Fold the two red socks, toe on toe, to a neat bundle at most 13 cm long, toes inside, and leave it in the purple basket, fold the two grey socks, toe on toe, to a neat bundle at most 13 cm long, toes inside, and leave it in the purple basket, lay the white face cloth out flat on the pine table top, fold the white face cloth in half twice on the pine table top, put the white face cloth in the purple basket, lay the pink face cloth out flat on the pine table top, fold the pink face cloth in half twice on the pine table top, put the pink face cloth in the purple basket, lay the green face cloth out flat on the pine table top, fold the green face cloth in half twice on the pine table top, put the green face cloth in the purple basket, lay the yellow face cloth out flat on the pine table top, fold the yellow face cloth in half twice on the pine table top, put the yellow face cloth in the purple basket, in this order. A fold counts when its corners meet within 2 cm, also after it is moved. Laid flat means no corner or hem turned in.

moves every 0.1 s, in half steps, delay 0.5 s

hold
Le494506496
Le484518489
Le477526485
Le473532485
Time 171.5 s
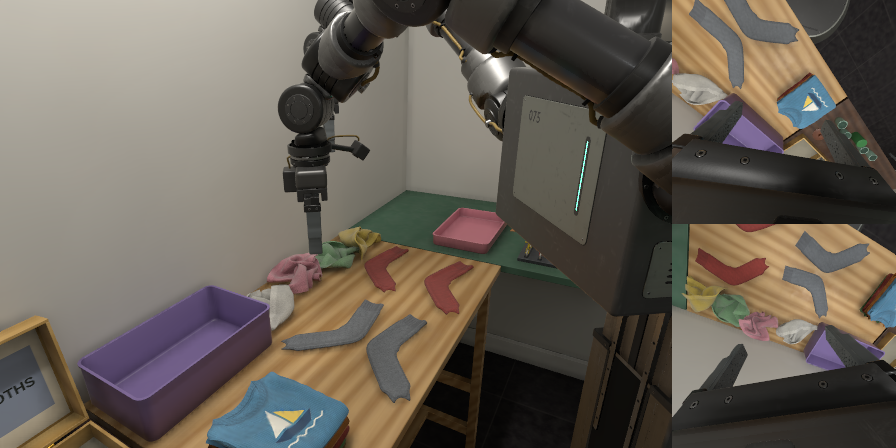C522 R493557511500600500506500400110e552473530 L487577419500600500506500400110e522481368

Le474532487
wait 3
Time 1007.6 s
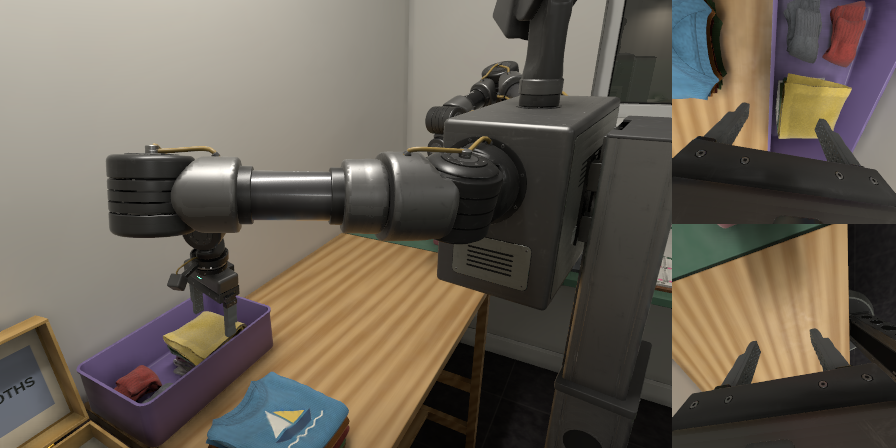C522 R570624549497600502582504443070e618530578 L434628433489599507423487563095e443540372

hold
hold
hold
L500500500
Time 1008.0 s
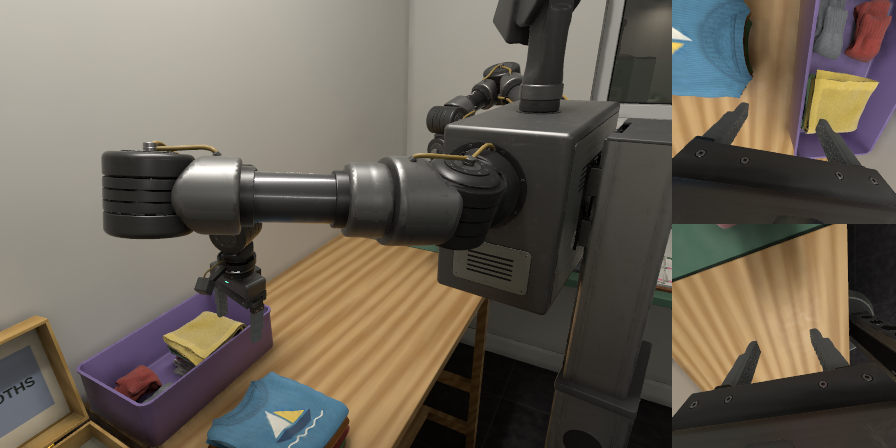C522 R570624549497600502582504443070e618530577 L447627428488599508426486565095e444538367

L506494496500502500504
L518484493498504498500
L532470489498506498505e506470500
L543460486498506498500e510454502
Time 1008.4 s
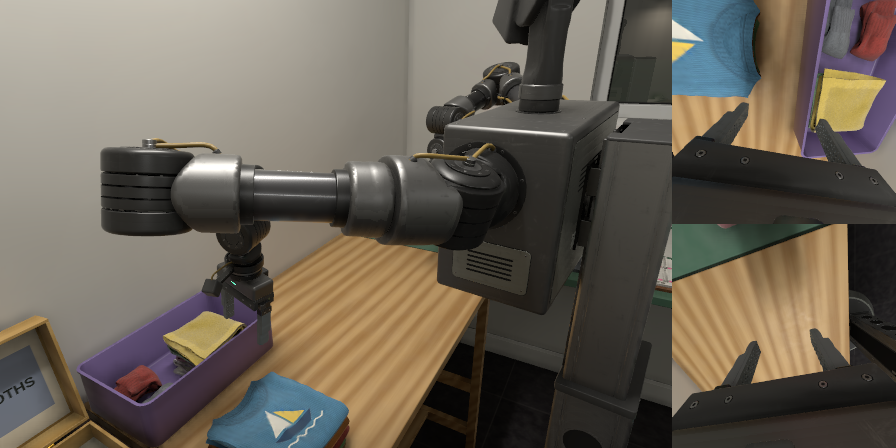C522 R570624549497600502582504443070e618530577 L450627427488599508426486566095e444537367

L549454484498504498500e512450502
L549454484498504498500e512454500
L545456484498506498504e514456503
L539464485496506498500
L528474489
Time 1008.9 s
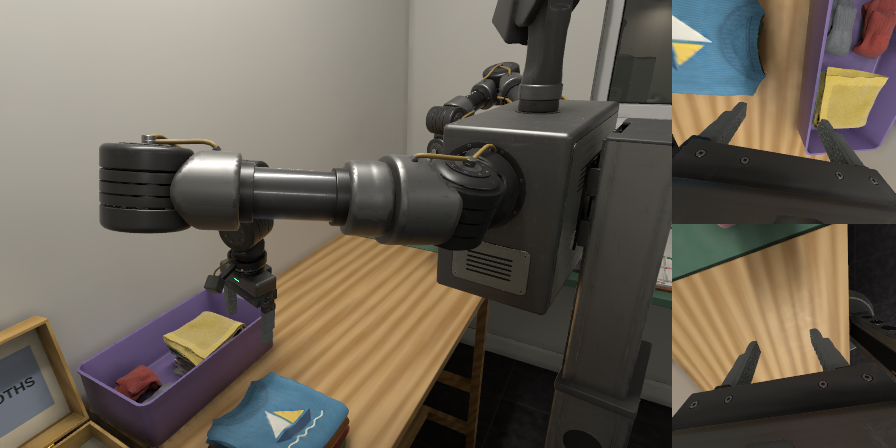C522 R570624549497600502582504443070e618530577 L453624425489599507427487568100e444535366

hold
hold
hold
hold
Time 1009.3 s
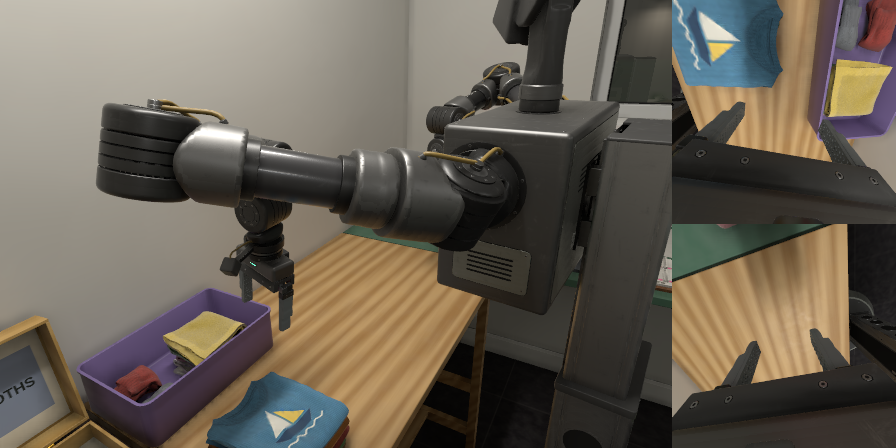C522 R570624549497600502582504443070e618530577 L462615422490599507430488570104e447525366

hold
hold
hold
hold
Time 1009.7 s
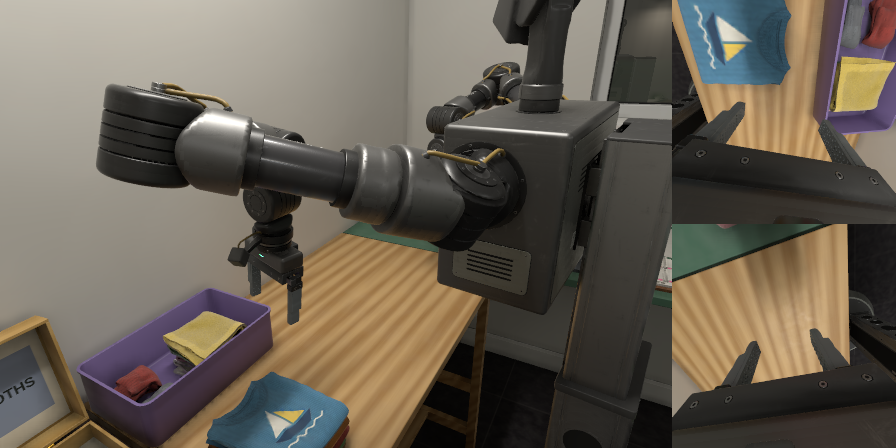C522 R570624549497600502582504443070e618530577 L466612421491599505431490571104e448522366

hold
hold
hold
hold
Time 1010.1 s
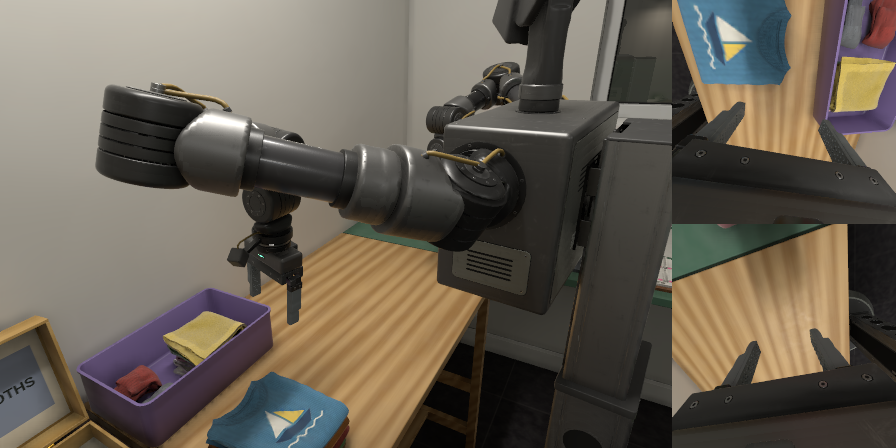C522 R570624549497600502582504443070e618530577 L465612421491599505431490571104e447522366

hold
hold
hold
hold
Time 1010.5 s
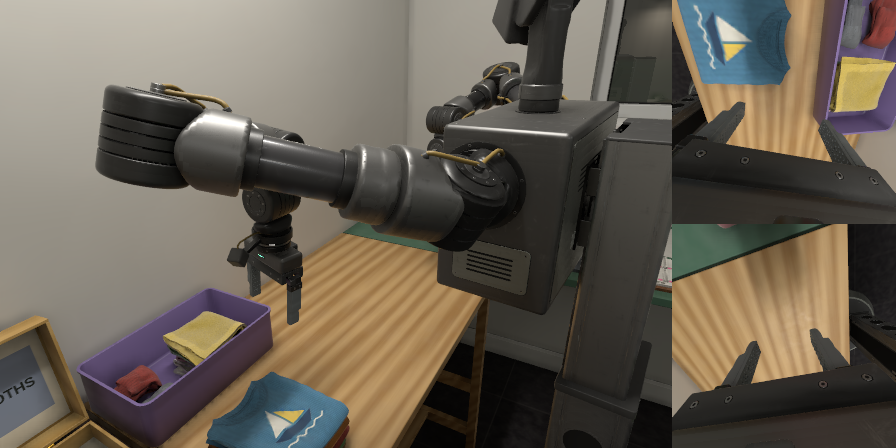C522 R570624549497600502582504443070e618530577 L465612421491599505431490571104e447522366

done
